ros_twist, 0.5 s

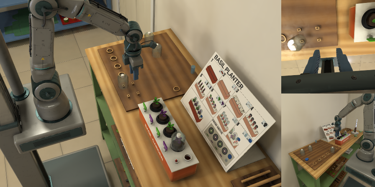R 433 -44 194, 0 0 -100, 1 -100 0, 35. Base. Camera 113 -1039 1174, 23 65 -73, 94 -35 -1

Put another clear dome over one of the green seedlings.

twist: {linear: {x: -0.032, y: 0.204, z: -0.098}, angular: {x: 0.00, y: 0.00, z: 0.00}}
gripper: {position: 0.035}
cmd_vel: {linear: {x: 0.000, y: 0.000}, angular: {z: 0.000}}
